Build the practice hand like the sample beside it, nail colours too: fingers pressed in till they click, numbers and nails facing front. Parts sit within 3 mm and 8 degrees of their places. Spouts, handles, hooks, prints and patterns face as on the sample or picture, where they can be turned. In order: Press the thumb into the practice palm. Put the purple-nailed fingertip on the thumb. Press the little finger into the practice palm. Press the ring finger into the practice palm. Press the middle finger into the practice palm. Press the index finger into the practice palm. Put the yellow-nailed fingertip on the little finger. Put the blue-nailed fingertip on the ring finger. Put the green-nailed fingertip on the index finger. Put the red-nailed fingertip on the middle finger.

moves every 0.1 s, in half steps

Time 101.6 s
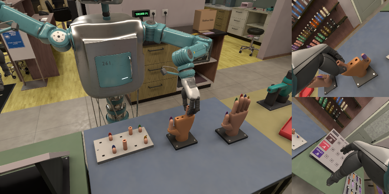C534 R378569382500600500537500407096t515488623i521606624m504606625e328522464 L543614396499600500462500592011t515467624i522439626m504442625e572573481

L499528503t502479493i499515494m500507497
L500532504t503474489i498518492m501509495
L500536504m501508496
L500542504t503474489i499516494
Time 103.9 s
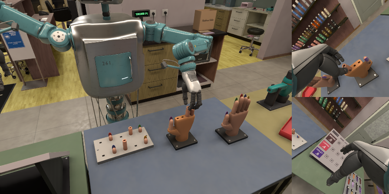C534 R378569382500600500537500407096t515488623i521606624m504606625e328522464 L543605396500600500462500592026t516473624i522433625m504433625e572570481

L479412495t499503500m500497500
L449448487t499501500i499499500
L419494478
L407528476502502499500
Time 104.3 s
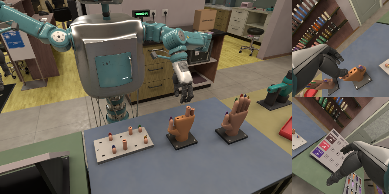C534 R378569382500600500537500407096t515488623i521606624m504606625e328522464 L530597392500600500462500592029t515476624i521431625m504432625e568565472

L410548477
L415558478e454524450
L417560477e454524454
L417562477e451528456
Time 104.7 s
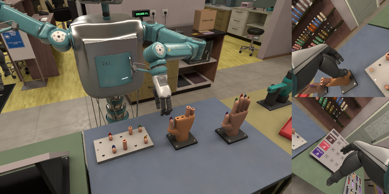C534 R378569382500600500537500407096t515488623i521606624m504606625e328522464 L511609388500600501462499593030t515476624i521431625m504432625e558570461

L419564478498502501500e446534459
L420566480e443534463
L419566481
L418564479
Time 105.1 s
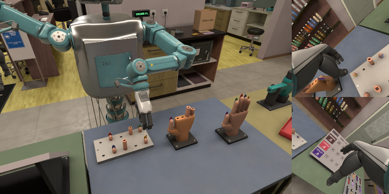C534 R378569382500600500537500407096t515488623i521606624m504606625e328522464 L496621384500600500463499593030t515476624i521431625m504432625e545577452

L419564478
L425564480
L433564482
L450560489e449524489
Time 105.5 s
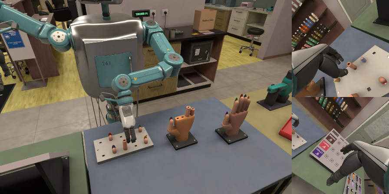C534 R378569382500600500537500407096t515488623i521606624m504606625e328522464 L478637379500600501463499593030t515476624i521431625m504432625e530585447

L468554492
L486542496
L497532499500502500500
L500516500
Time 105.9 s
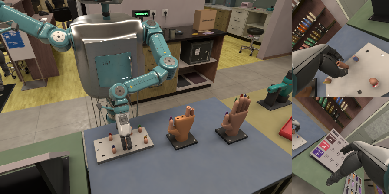C534 R378569382500600500537500407096t515488623i521606624m504606625e328522464 L476645378500600500464499593030t515476624i521431625m504432625e525589446

hold
hold
Lt500497500i500503500m500502500
Lt500495500i500505500m500505500
Lt500495500i500505500
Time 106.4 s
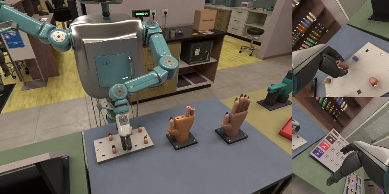C534 R378569382500600500537500407096t515488623i521606624m504606625e328522464 L476646378500600500464500593025t515473624i521434626m504434625e525589446

Lt500496500i500506500m500505500
Lt500496500i500506500m500505500
Lt500496500i500506500m500505500
Lt500496500i500506500m500505500
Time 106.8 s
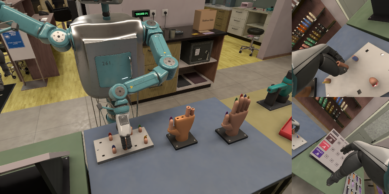C534 R378569382500600500537500407096t515488623i521606624m504606625e328522464 L476645378500600500464500593014t516469624i521440626m504440625e525589446

Lt500501500i500501499m500505500
Lt500499500i500502499m501500500
Lt500494498i499505498m501500499
L500500500t500493498
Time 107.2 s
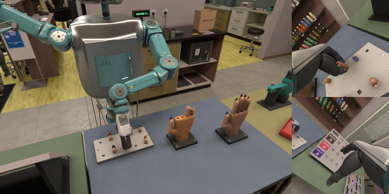C534 R378569382500600500537500407096t515488623i521606624m504606625e328522464 L476645378500600500464500593013t515469625i521441626m504442625e525589446

L500488500
L503470501
L510448501m500502500
L521432505i500505499
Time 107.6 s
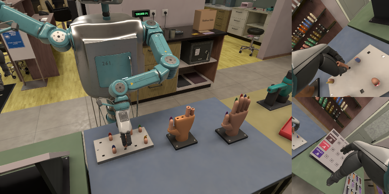C534 R378569382500600500537500407096t515488623i521606624m504606625e328522464 L477639378500600500464500593012t515468624i521441626m504441625e527586446

L542426511e548460504
L564426517500498500500t501494499e564458513
L580434520m500502499e573464524
L587442521t501493499e574470530
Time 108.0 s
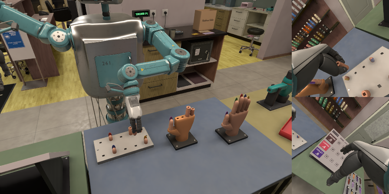C534 R378569382500600500537500407096t515488623i521606624m504606625e328522464 L489624381500600500463500593012t515468625i521442626m504442626e539579449

L588446520t501493498e572472536
L587446521
L588446523i500505498
L588446523502498499500
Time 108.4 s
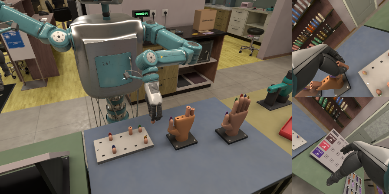C534 R378569382500600500537500407096t515488623i521606624m504606625e328522464 L508612386499600500463500593011t515468624i521442626m504442625e554573458

L589446522
L588448520
L588460523500498500500e548474554
L584474520
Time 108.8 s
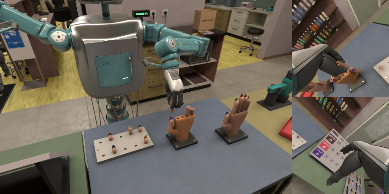C534 R378569382500600500537500407096t515488623i521606624m504606625e328522464 L527602391500600500462500592011t515468624i522442626m504442625e565568469

L566506516
L542534509
L519540506
L505530502
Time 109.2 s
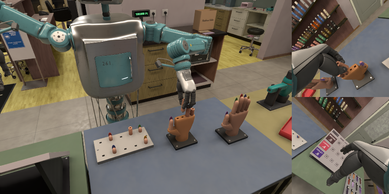C534 R378569382500600500537500407096t515488623i521606624m504606625e328522464 L537606394499600500462500592011t515468624i522442626m504442625e570569476

L500516500
L500506500
hold
Lt502493499i499505499
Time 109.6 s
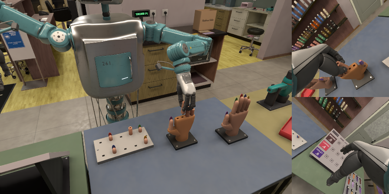C534 R378569382500600500537500407096t515488623i521606624m504606625e328522464 L538608394500600500462500592011t515468624i522442626m504442625e570570476

L500502500
L502510499
L502516499
L502516499
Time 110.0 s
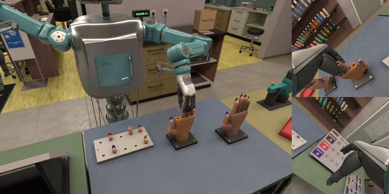C534 R378569382500600500537500407096t515488623i521606624m504606625e328522464 L538610394500600500462500592012t516468625i521441626m504442625e570571477

L501512497
L499510498
L500510500
hold
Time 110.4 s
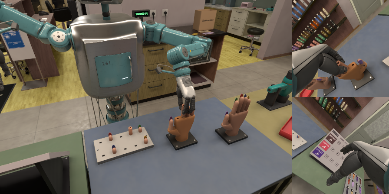C534 R378569382500600500537500407096t515488623i521606624m504606625e328522464 L538611393500600500462500592011t516468625i521442626m504442625e570572477

hold
hold
L501498502
L501488502
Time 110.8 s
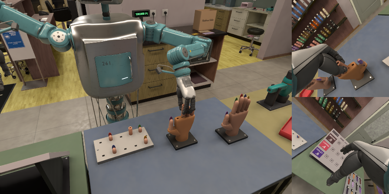C534 R378569382500600500537500407096t515488623i521606624m504606625e328522464 L538611393500600500462500592011t517468625i521442626m504442625e570572477

L500482500
L500480500
L500488500
L500496500
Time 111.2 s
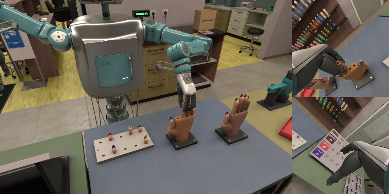C534 R378569382500600500537500407096t515488623i521606624m504606625e328522464 L538608393500600500462500592011t517468625i521442626m504442625e570571476

hold
Lt499493498m500502499
hold
L497508499
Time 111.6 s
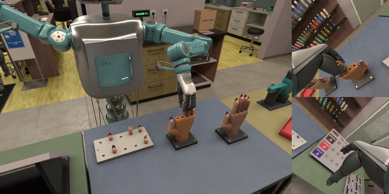C534 R378569382500600500537500407096t515488623i521606624m504606625e328522464 L538608393500600500462500592011t516468625i521442626m504442625e570571476

L495518498
L496518497
L499512498t500495499i500504499
L500510500m500501500
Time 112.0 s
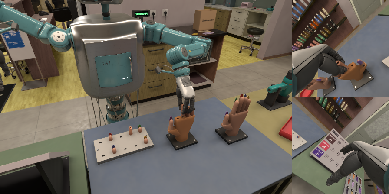C534 R378569382500600500537500407096t515488623i521606624m504606625e328522464 L537612393500600500462500592011t516468625i521442626m504442625e569572476

L500510500m500501499
hold
hold
hold
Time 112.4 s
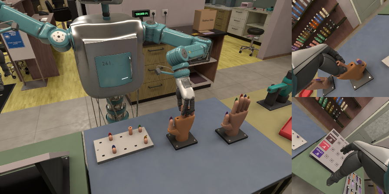C534 R378569382500600500537500407096t515488623i521606624m504606625e328522464 L537613393500600500462500592012t516468625i522442626m504442625e569573476

L501514502t501490497i499506498m500503499
L502528504t502483494i499511496m500505498e503502505
L502530504t502478492i499514494m500507497e501506506
L502532504t502477491i499515494m501508497
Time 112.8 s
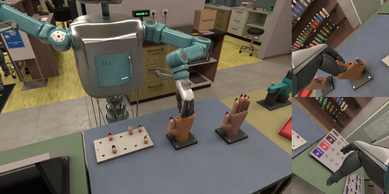C534 R378569382500600500537500407096t515488623i521606624m504606625e328522464 L537615393500600499462501592008t516466624i522444625m503442624e570573477

L502536504t503475489i498516493m501509496
L505536504t503474489
L506530506t500476490m501511496
Li499514494m501509497
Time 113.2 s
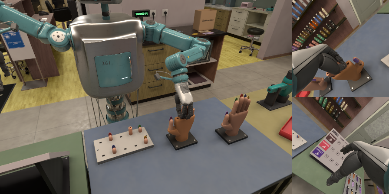C534 R378569381500600500537500407096t515488623i521606624m504606625e328522464 L536619393500600499462501593000t522457621i520448624m504442625e569575477

Lt496484493
Lt496484493
L509514509m501510496
L508504507t496483492i499515493
L507496505
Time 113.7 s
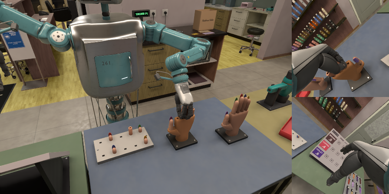C534 R378569382500600500537500407096t515488623i521606624m504606625e328522464 L537618393500600499462501593000t523457621i523448624m505441625e569575477

L507494505m500511496
Li493513494
Lt495482492i492512495
Li494514494m500511495
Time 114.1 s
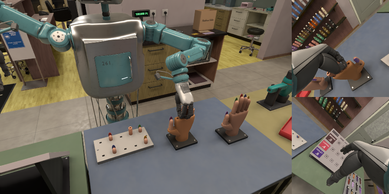C534 R378569381500600500537500407096t515488623i521606624m504606625e328522464 L537618393500600500462500593000t524457621i522448625m504441626e569575477

Li497515493
L507496505t495482492i497516493m501512495
L507494505m501512495
L510494506i501517492
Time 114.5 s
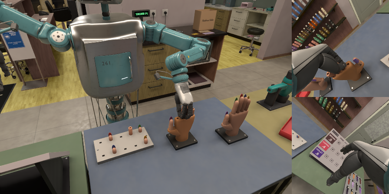C534 R378569381500600500537500407096t515488623i521606624m504606625e328522464 L536618392499600500462500593000t522456622i518447625m504442626e569575476

hold
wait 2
L511498508t498491496i501509496m500506497
Lt499500500i499500500m500501500
Lt500501500i499499500m500499500
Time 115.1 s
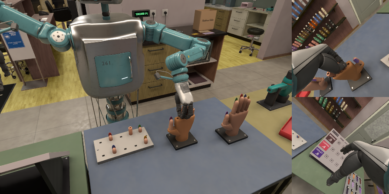C534 R378569381500600500537500407096t515488623i521606624m504606625e328522464 L536618393499600500462500593000t523457622i518446625m504440627e569575477

L510498506t499502500i499499500m500499500
L510486506t499503500i500499499m500499499
L509470504t498503500i500499499m500498499
L506446503t494512501i500491499m500493499
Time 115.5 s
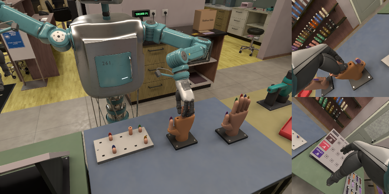C534 R378569382500600500537500407096t515488623i521606624m504606625e328522464 L537614393499600500462500592008t524462623i518440626m504438626e569574477

L504424503t491517502i501488499m500492500
L501406502t490517501i502488499m500494500e501452490
L488406502t495509501i502496500
L457432505t499500501
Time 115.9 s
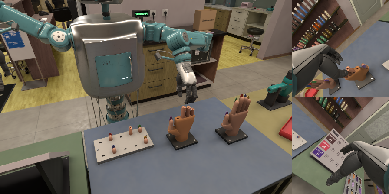C534 R378569382500600500537500407096t515488623i521606624m504606625e328522464 L535595394500600500461500592034t514479624i520429625m504431626e569565475

L425470509i501502501
L410512511t501497500
L410542511
L413558511
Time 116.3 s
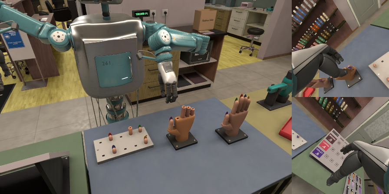C534 R378569382500600500537500407096t515488623i521606624m504606625e328522464 L517599396500600500462500592030t515475624i521431626m504431626e563566466

L416564510e464526463
L419566510500502500500
L419568510
L422568511
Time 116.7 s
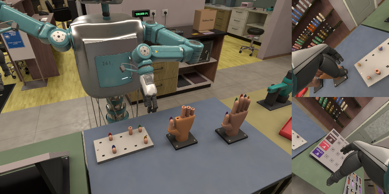C534 R378569382500600500537500407096t515488623i521606624m504606625e328522464 L499613398500600500462500593030t515475624i521431626m504431626e555572458

L423570510
L425574509
L431578508e450542480
L447582507501502502500e459540488
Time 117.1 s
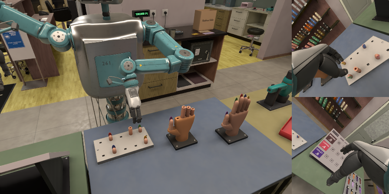C534 R378569382500600500537500407096t515488623i521606624m504606625e328522464 L484629400500600500462500593030t515475624i521431626m504431626e543582452

L462584505e469542497
L480576504
L494564501
L500546500
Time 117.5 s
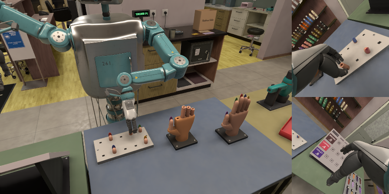C534 R378569382500600500537500407096t515488623i521606624m504606625e328522464 L480645400499600501463499593030t515475624i521431626m504431626e538590453

L500532500
L500516500
hold
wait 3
Lt500495500i500506500m500506500
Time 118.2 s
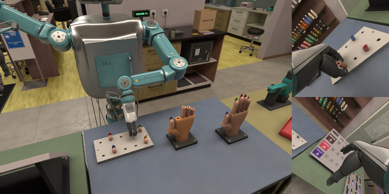C534 R378569382500600500537500407096t515488623i521606624m504606625e328522464 L480648400499600501463499593029t515475624i521431626m504431626e538592453

hold
Lt500495500i500506500m500506500
Lt500496500i500506500m500506500
Lt500496500i500506500m500506500
